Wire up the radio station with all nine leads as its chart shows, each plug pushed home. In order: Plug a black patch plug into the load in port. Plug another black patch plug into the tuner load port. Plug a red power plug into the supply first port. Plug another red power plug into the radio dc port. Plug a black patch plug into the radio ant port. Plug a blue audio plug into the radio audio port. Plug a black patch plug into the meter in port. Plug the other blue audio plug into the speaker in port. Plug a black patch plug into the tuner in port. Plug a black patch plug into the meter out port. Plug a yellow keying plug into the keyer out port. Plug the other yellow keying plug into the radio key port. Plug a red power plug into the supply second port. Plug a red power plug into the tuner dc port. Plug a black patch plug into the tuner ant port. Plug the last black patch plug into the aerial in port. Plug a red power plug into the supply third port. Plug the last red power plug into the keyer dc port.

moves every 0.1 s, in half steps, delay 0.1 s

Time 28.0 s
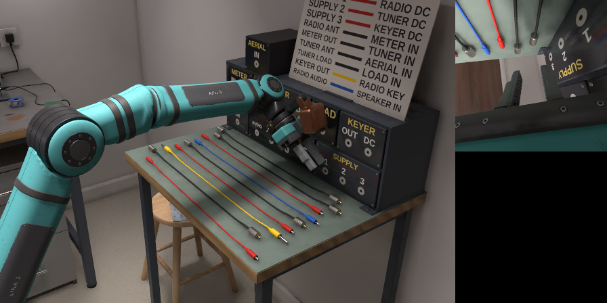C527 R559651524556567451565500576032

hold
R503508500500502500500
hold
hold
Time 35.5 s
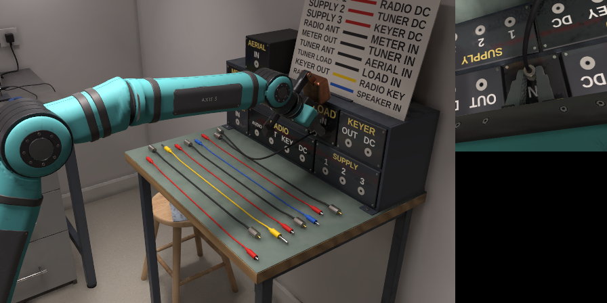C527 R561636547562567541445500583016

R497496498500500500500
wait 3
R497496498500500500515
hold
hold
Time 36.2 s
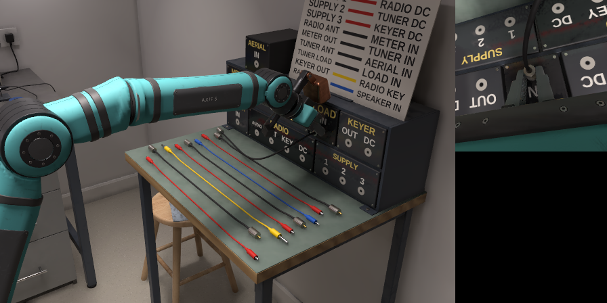C527 R561636547562567541445500583026

hold
R494488498
R479466491501500498500
R462444492501494498500
R439430505501484498500
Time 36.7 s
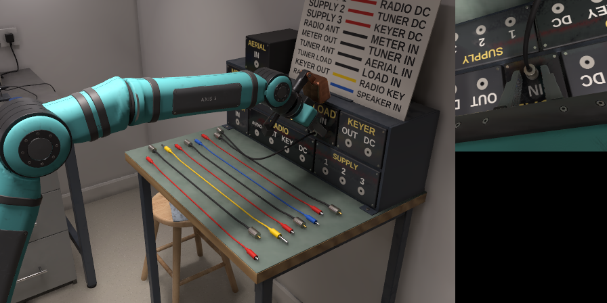C527 R561634547562567541445500583031

R426438528500472500500
R422462553500460500500
R425486569500454500500
R429508578500452500500
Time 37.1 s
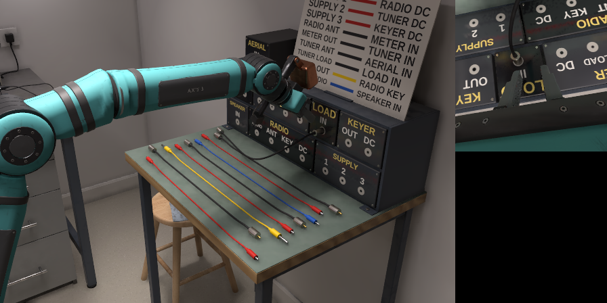C527 R551625550557566548436500577031

R430518582500450500500
R430524583500450500500
R429526583500450500500
R431528583500450500500
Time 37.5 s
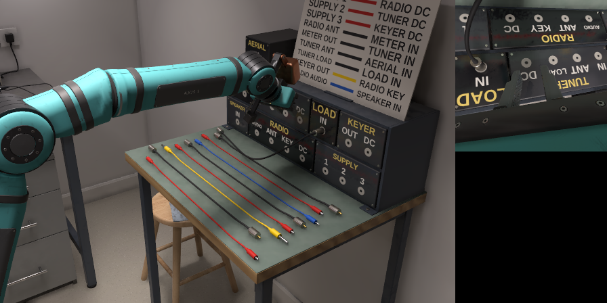C527 R540627562543567561418501557031

R431530582501450502500
R431530584503450501500
R430528583503450501500
R432530582500450500500
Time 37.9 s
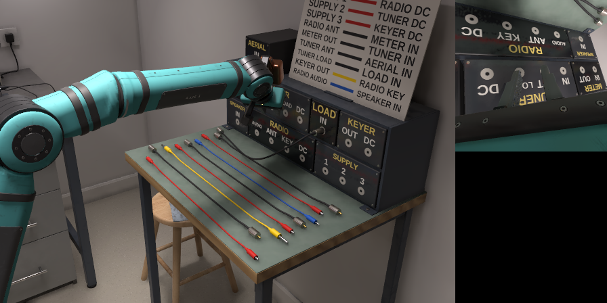C527 R530632575526567570406501534031

R432530582500450500500
R432530581500450500500
R432530581500450502500
R433528580500450502500
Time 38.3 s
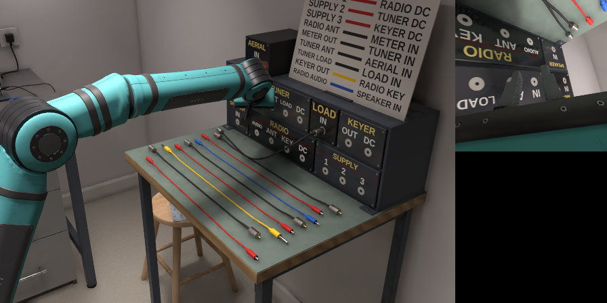C527 R519637588507567574400501509031

R436528579500450502500
R440528581500450500500
R449526577502454500500
R461522568502460500500
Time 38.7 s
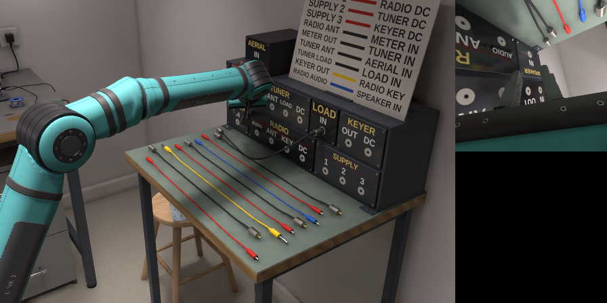C527 R510642600487567573402500482031

R474516555502470500500
R486508533
hold
R497498503500496500500
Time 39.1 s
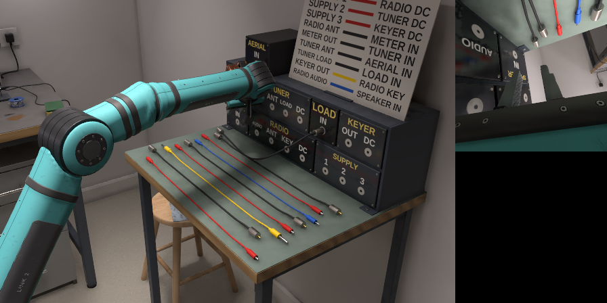C527 R505645610474567570407501465031

hold
hold
R498498499
R488502502500500500493
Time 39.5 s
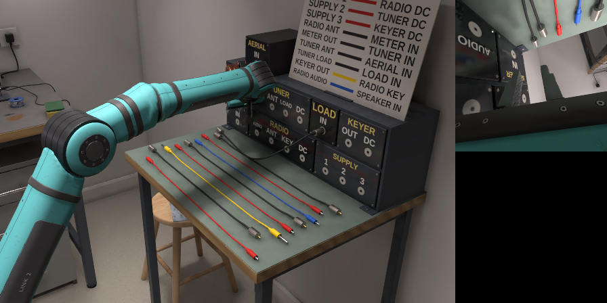C527 R505645611473567569407501463031

R469516507
R449534520500498500500
R438554542498498499500
R440566562498496499500
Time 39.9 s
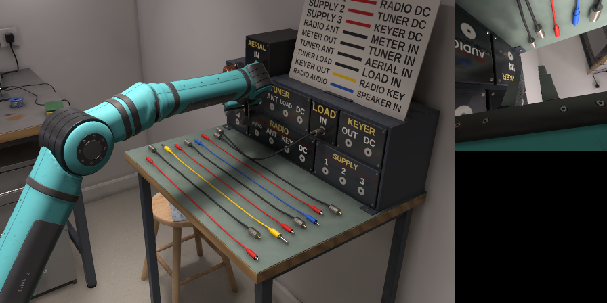C527 R501647612473567569407501463024

R453572578496496498500
R468574582
R489578573
R500576556500498500500
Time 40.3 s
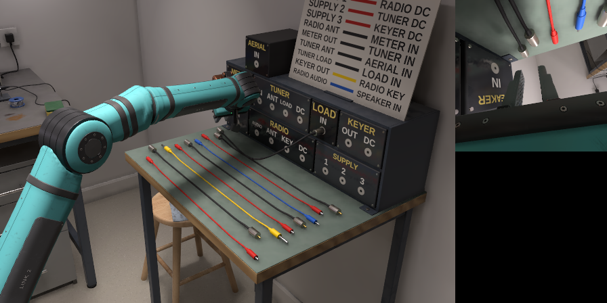C527 R493658622472568568408500461024

R502568536
R502550520
hold
R497510501
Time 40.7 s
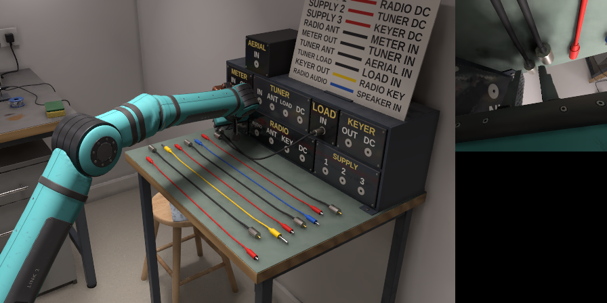C527 R493670630471568567408500460024

hold
hold
hold
hold
hold
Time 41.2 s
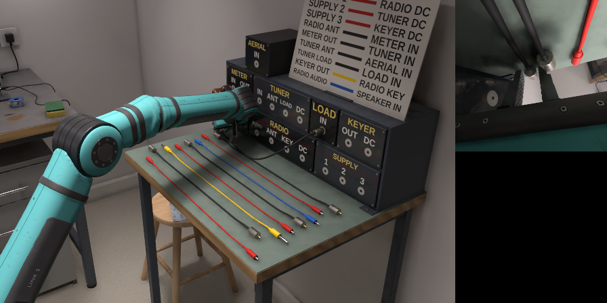C527 R493672631471568567408500460024

R502498496
hold
R503496497
hold
R501496498
hold
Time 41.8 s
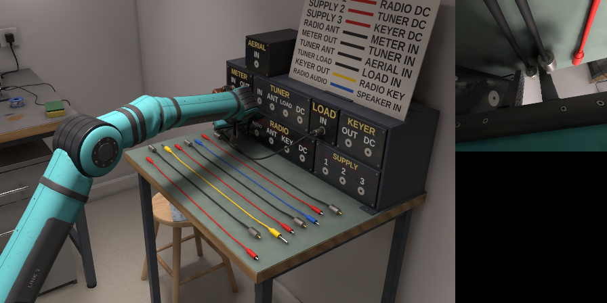C527 R494672631471568567408500460024

hold
hold
R499496497500500500475
hold
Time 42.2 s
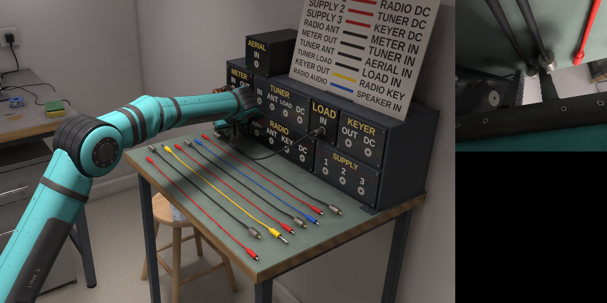C527 R494672631471568567408500460024

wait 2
R499494497
R496474489500504500500
R492446479500508500500
R496426459500518500500
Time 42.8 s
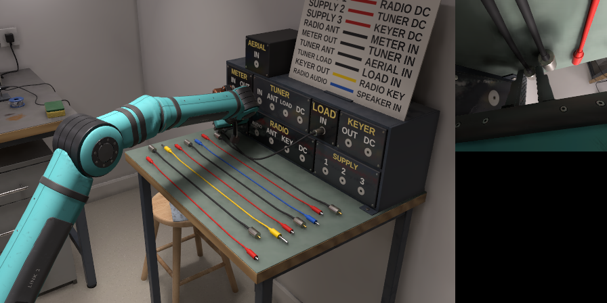C527 R493671630471568567408500460016

R503422441500530500500
R521434431500542500500
R534446427500548500500
R544456427500550500500
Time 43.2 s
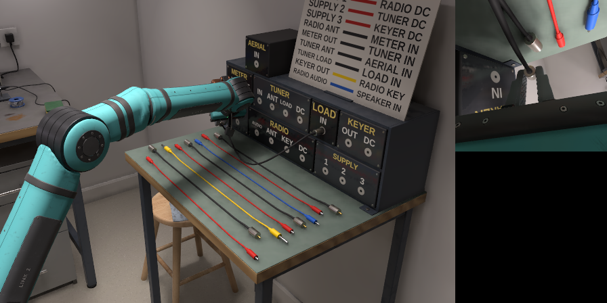C527 R494661623480568570404500473016

R548460430500550500500
R549462430500550498500
R550460432500550498500
R551460429500550498500
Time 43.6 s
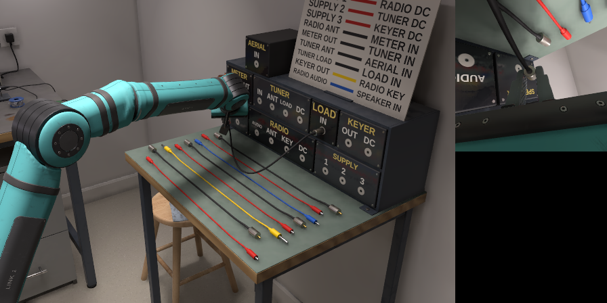C527 R501655613499568573400499499016

R552460429500550500500
R552462429500552500500
R550462429500552500500
R549462427499552498500
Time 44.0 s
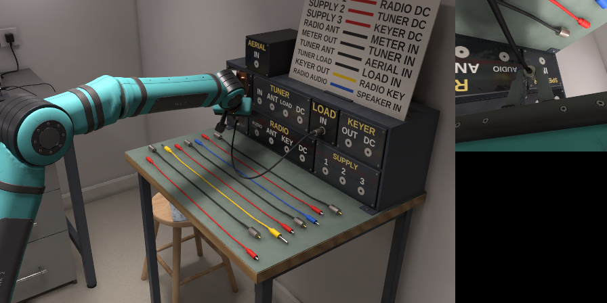C527 R509649602518568571403499525016

R549460426499550498500
R550460427499550498500
R548460427499550498500
R549460425499552498500
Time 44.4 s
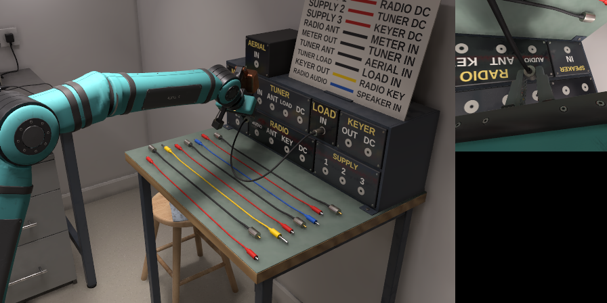C527 R517644591537568563414500550016

R549462426500552500500
R553464431500550500500
R558468439500548500500
R563478461499538499500
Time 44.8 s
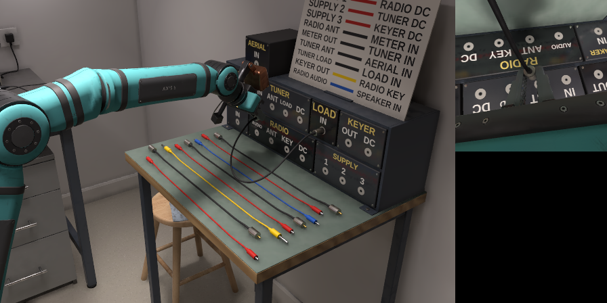C527 R524638580552568551430499572016

R566488485498528499500
R548496499
R529498504
hold
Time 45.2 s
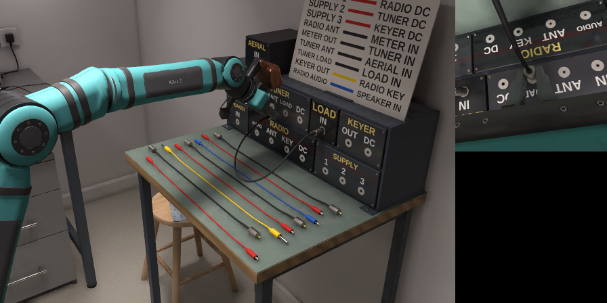C527 R534636576560568541444500583016

hold
hold
hold
hold
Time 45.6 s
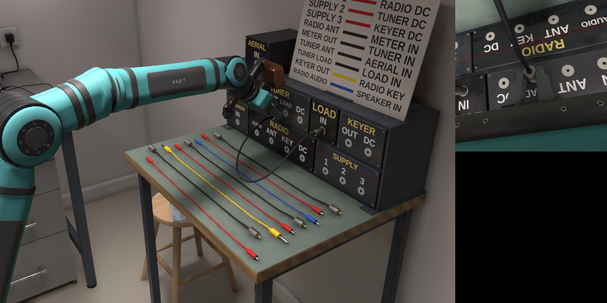C527 R536636576561568540445500583016

hold
hold
R497496501
hold
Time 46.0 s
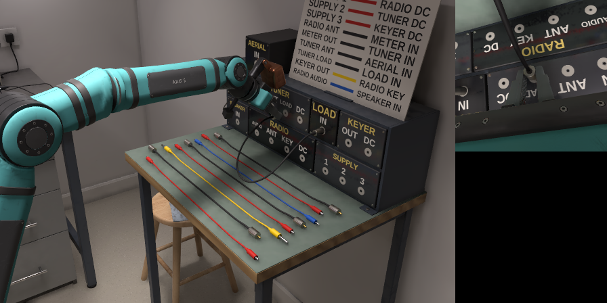C527 R536636576561568540445500583016

hold
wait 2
R504498501
R509498504
R513500506
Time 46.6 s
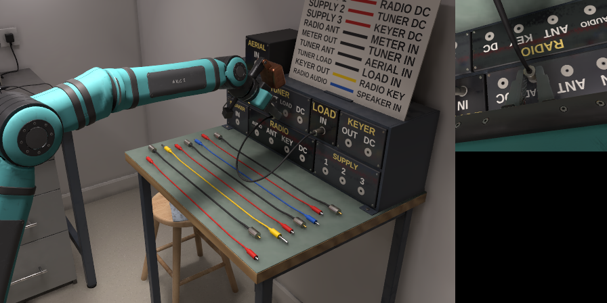C527 R536636577561568540445500583016

R513500509
R513500509
R515498510
R515498510
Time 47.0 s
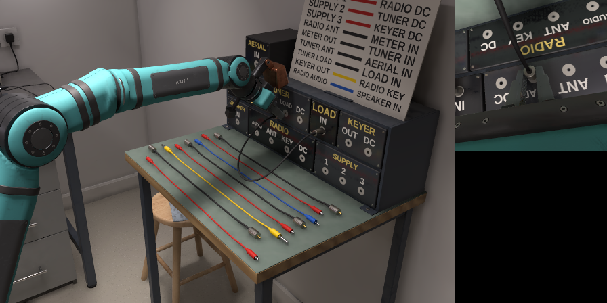C527 R538636578561568540445500583016

R518500509
R519502511
R521502512
hold
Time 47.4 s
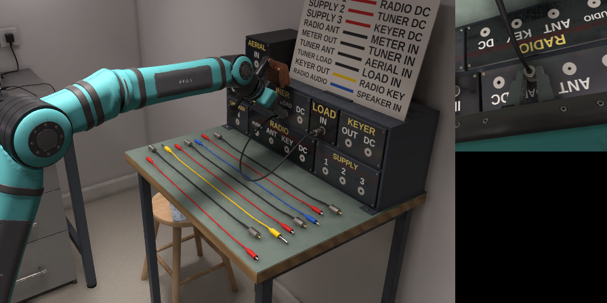C527 R539636579560569540445500583016

hold
R507500504
R502498501
R500498500
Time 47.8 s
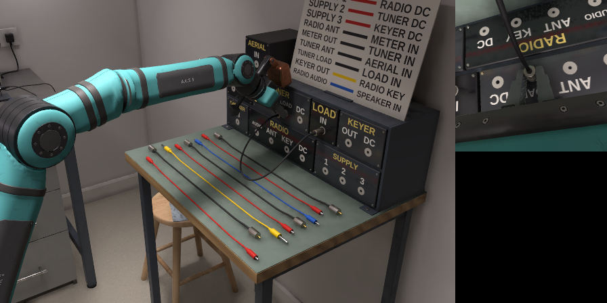C527 R540636579560570540445500583016

hold
hold
hold
R499496497500500500500
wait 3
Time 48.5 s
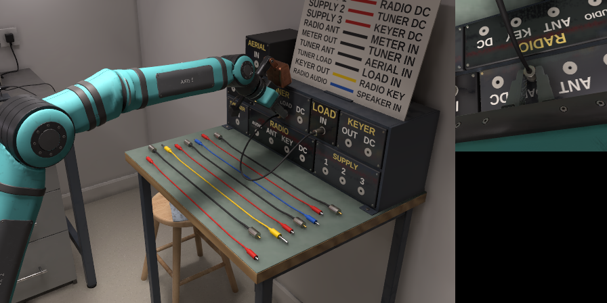C527 R540636579560569540445500583016

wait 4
R498496499500500500510
hold
hold
hold
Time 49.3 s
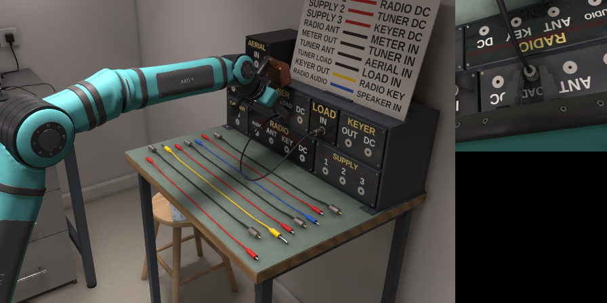C527 R540636579560569540445500583026

R496492495501500498500
R483474482502504497500
R475454466502510497500
R473446446501522498500
R481454433501534498500
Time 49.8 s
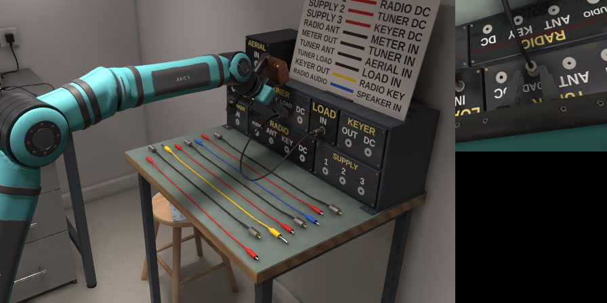C527 R538632577562568539447500585026

R499474429500544500500
R510486428500548500500
R517496431500550500500
R518500432500550500500
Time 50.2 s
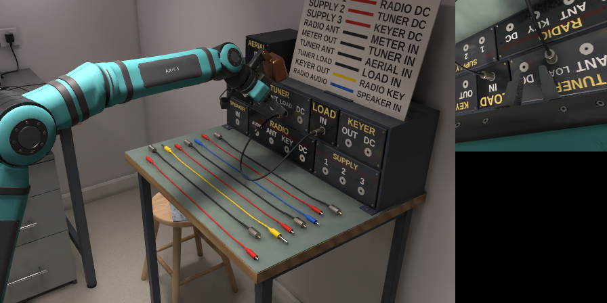C527 R537628566569568525466500594026

R518500432500550500500
R519500431500552500500
R519500430500552500500
R518500432500552500500
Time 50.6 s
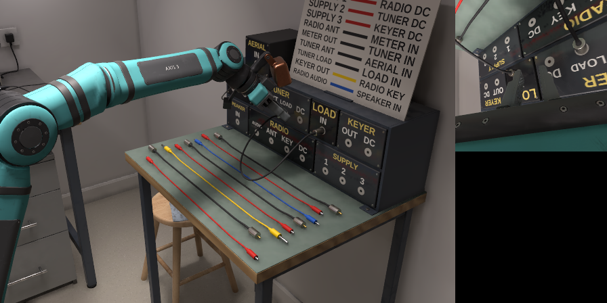C527 R540628556573568506492499600026

R517500433498550500500
R516500432498550500500
R516500430498550500500
R513498431500552500500
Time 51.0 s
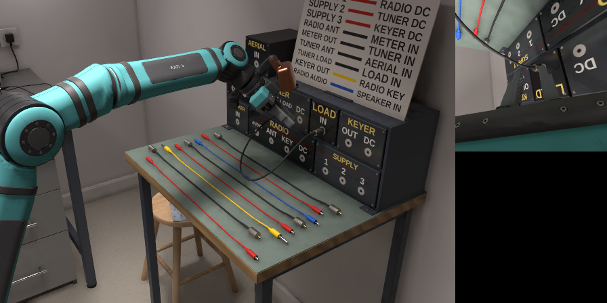C527 R543629546572568486519499598026

R513500433500552500500
R513502433500552500500
R513502433498550501500
R511506433498550501500
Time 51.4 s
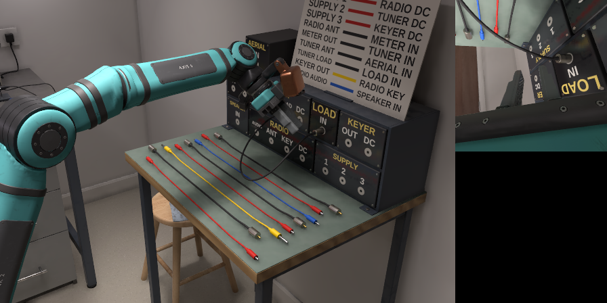C527 R545629535565568468545499589026

R512510434498550501500
R510516434500550500500
R510522436500550500500
R509526440500548500500
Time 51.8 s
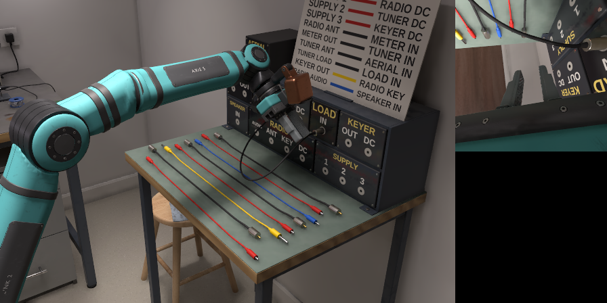C527 R547631525554569452567499574026

R508526448499542501500
R505522459499534501500
R501514473
hold
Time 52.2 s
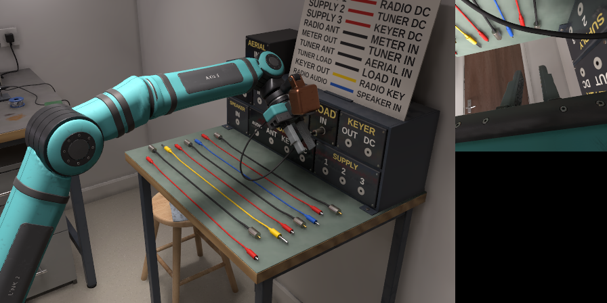C527 R549636518542569441582500558026

hold
R497498498498502499500
R498498499
hold
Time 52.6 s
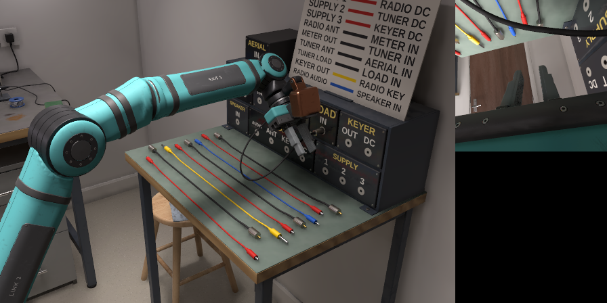C527 R549636516540568439583500555026

R503498492500500500494
R518500469
R533512447
R535546444
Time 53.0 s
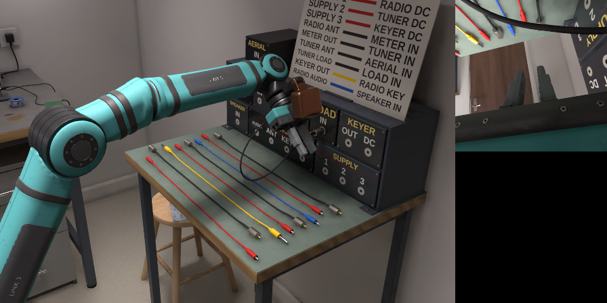C527 R550636514540568439583500555020

R526584457
R513614477
R505628489
R502630494
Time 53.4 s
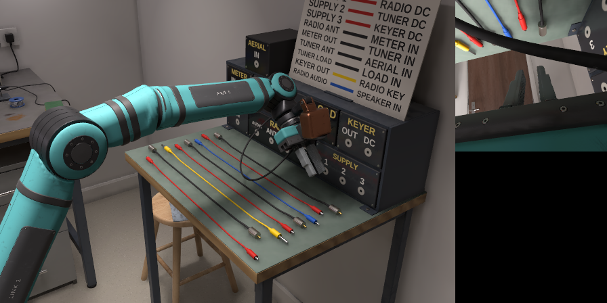C527 R555649508540568439583500555020

R503622492
R504600491
R504574491
R503542492
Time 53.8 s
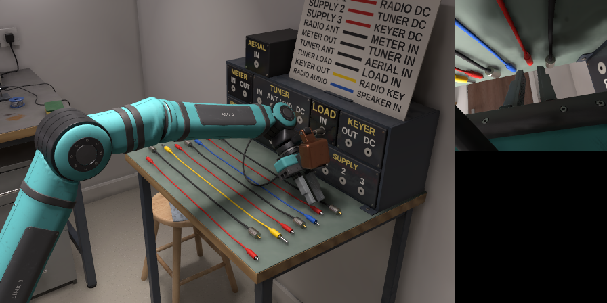C527 R555668507540568439583500555020

hold
hold
hold
R498496499500500500479
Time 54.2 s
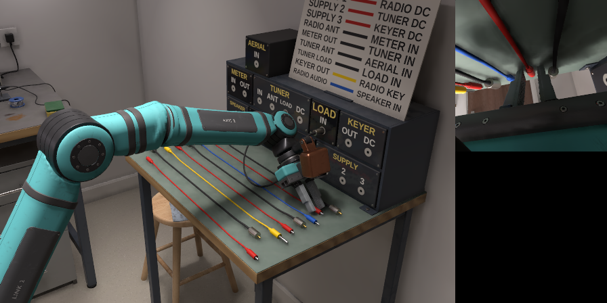C527 R556672506540568439583500555020

hold
hold
hold
hold
R497476501
